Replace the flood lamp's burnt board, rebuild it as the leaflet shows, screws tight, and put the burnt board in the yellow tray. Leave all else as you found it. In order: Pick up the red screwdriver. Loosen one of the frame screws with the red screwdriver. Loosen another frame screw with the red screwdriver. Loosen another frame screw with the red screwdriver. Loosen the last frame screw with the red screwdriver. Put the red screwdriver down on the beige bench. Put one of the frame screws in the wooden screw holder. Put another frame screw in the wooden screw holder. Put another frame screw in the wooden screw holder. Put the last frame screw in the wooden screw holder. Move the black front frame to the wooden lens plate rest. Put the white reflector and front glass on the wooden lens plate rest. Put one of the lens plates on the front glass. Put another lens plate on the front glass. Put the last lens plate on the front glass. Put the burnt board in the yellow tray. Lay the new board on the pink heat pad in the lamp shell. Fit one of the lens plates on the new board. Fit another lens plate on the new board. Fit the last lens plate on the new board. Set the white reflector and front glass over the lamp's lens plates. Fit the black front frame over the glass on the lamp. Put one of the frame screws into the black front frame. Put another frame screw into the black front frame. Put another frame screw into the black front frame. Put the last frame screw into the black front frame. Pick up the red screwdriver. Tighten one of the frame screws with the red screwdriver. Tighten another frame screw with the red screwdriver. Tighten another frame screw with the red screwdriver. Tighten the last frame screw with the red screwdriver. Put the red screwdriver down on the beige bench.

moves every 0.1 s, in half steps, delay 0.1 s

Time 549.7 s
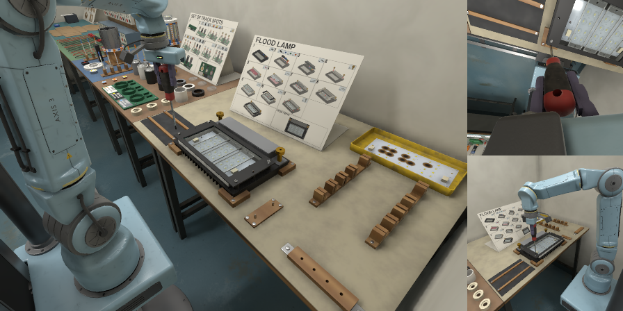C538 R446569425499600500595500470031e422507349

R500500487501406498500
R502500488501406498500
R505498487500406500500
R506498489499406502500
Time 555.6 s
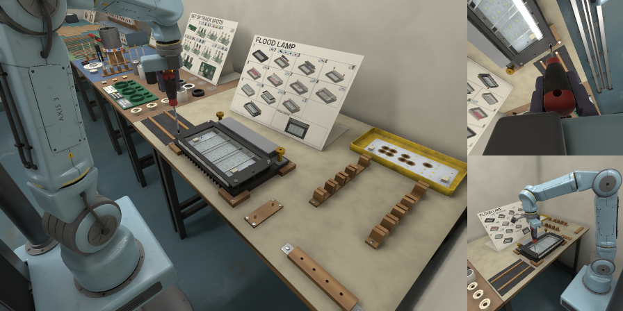C538 R455574425500600500403500476031e424507352

hold
R500504500500500500500
hold
R500504500500502500500
R499504497500528500500
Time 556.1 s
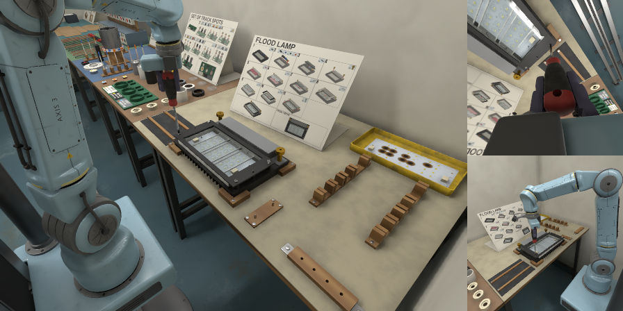C538 R455574425500600500401500486031e424507351

R498504493500556500500
R499504491500568500500
R497504490500570500500
R498504495500544500500
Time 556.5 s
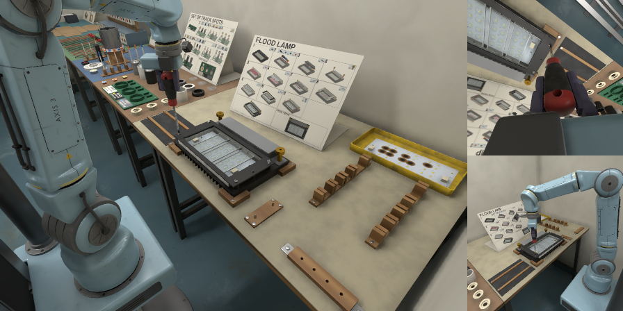C538 R455574423500600500402500522031e423507350

R499504497500516500500
hold
hold
R501504503500492500500
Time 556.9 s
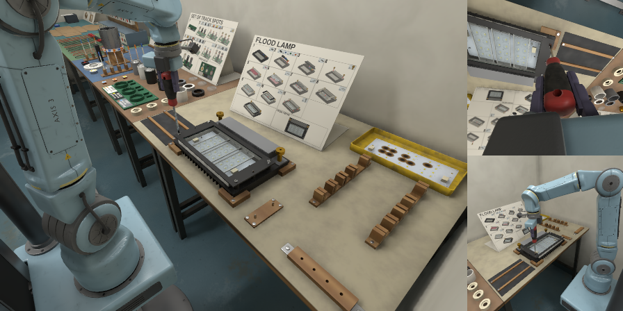C538 R454574422500600500409500541031e423507350

R501504503500484500500
R501498503
R499492502500488500500
R500492504500458500500
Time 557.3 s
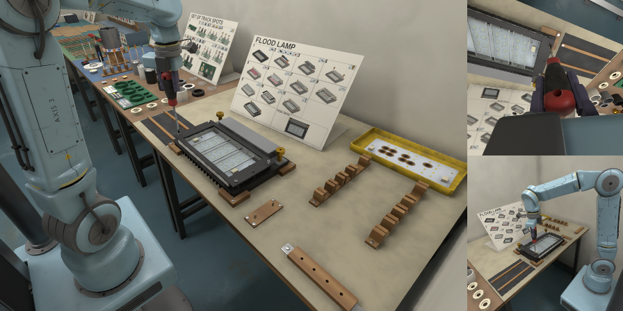C538 R455574423500600500406500535031e423507350

R503496510500422500500
R501500513500406500500
R499500515500402500500
R496500511500402500500
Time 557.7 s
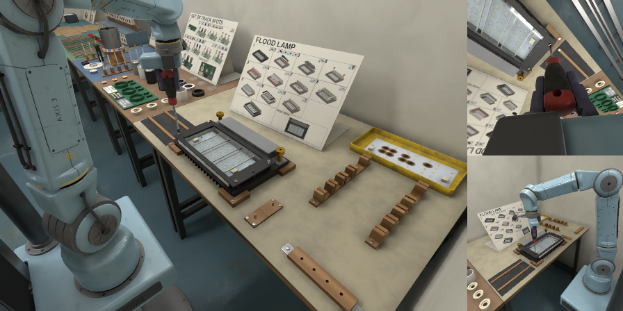C538 R455573425500600500401500486031e424507351

R494500511498400499500
R492500510500400500500
R490500509499400502500
R489500507500402500500
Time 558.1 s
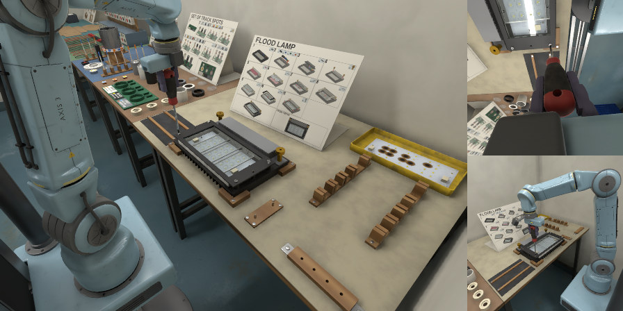C538 R453573427500600500439500421031e424507353

R487500506500400500500
R487498501500402500500
R487498500500400500500
R487500495500400500500
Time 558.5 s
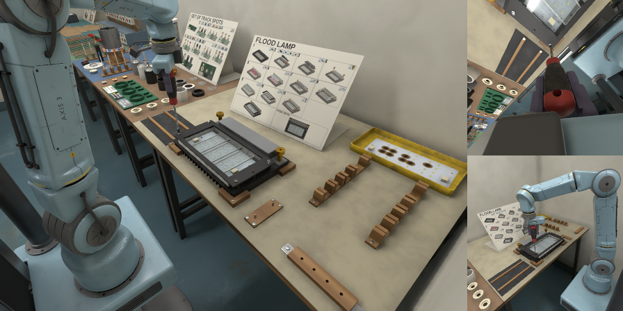C538 R451573428499600500510500401031e424507353

R489500494500402500500
R490500492500402500500
R491500490500404500500
R491500488500404500500
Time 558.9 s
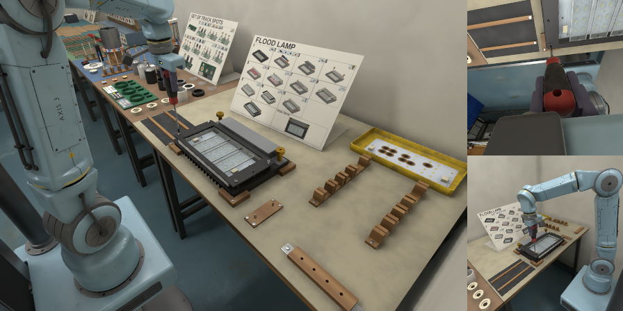C538 R448573427499600500576500435031e423507351

R494498487500404500500
R498498489500404500500
R500500487500404500500
R502500488500404500500
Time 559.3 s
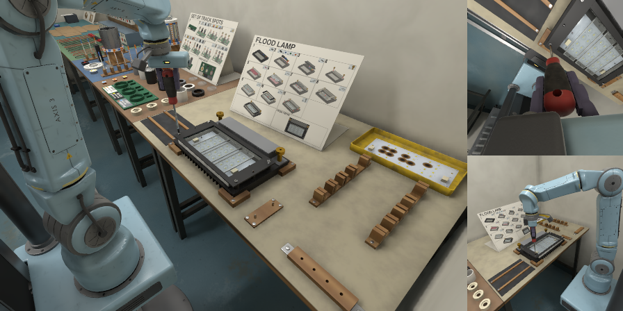C538 R447573424500600500600500503031e422507349

R504498489502404501500
R506498489502406501500
R509502488500406500500
R510508491500404500500
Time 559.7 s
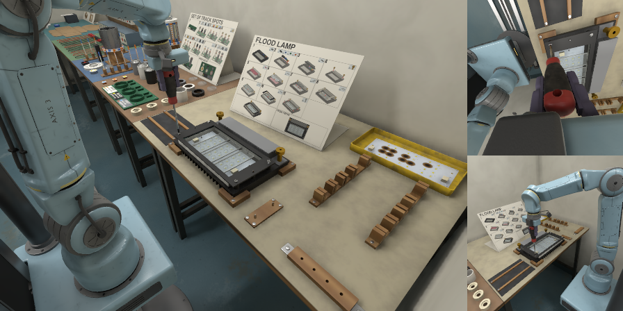C538 R448573422500600500574500568031e421506347

R510510495500418500500
R503506499500484500500
R494504504500556500500
R491504507500588500500
